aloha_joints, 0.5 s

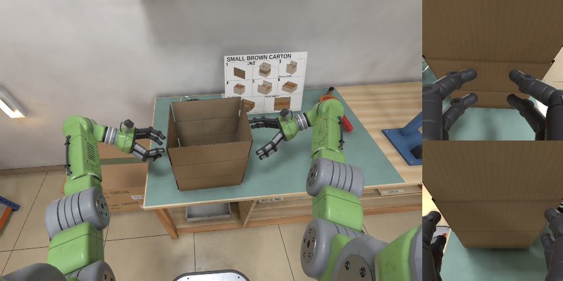R joints 25 28 39 20 116 -145 42, 578 -210 912, -2 88 -47, 100 2 0, 126, tips 18 -74 147, 18 74 147, -18 74 147, -18 -74 147. L joints 20 12 56 22 112 -136 42, 565 152 913, 2 -88 -47, -100 -2 0, 40, tips 18 28 146, 18 -28 147, -18 -28 147, -18 28 146. Torso joints 676. Base. Head -4 52. Camera 110 -6 1516, 61 -4 -79, -7 -100 0
[0.354, 0.207, 0.983, 0.381, 1.953, -2.374, 0.725, 0.32, 0.018, 0.028, 0.146, 0.018, -0.028, 0.147, -0.018, -0.028, 0.147, -0.018, 0.028, 0.146, 0.437, 0.489, 0.689, 0.346, 2.027, -2.530, 0.738, 1.00, 0.018, -0.074, 0.147, 0.018, 0.074, 0.147, -0.018, 0.074, 0.147, -0.018, -0.074, 0.147, 0.676, 0.000, 0.000, 0.000, -0.068, 0.905]

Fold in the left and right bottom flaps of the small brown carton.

[0.354, 0.208, 0.971, 0.385, 1.949, -2.370, 0.717, 0.32, 0.018, 0.028, 0.146, 0.018, -0.028, 0.147, -0.018, -0.028, 0.146, -0.018, 0.028, 0.147, 0.436, 0.493, 0.676, 0.345, 2.016, -2.519, 0.722, 1.00, 0.018, -0.073, 0.147, 0.018, 0.074, 0.147, -0.018, 0.074, 0.147, -0.018, -0.074, 0.147, 0.728, 0.000, 0.000, 0.000, -0.068, 0.905]
